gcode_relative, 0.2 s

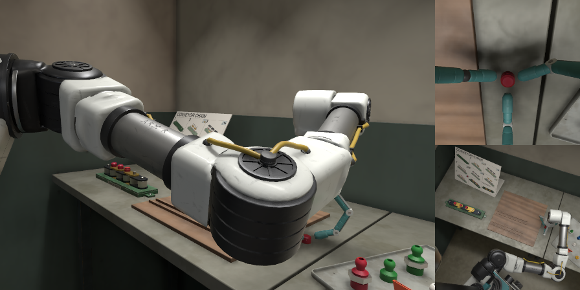R -30 -652 -8, 0 0 -100, -99 15 0, 32, tips 0 -23 167, 19 11 168, -19 11 168. Base. Camera -530 -242 285, 92 -37 -13, -37 -93 2

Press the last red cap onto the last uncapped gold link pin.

G91 G1 X-0.2 Y1.0 Z-4.4 A0.0 B0.0 C0.0 S32.3
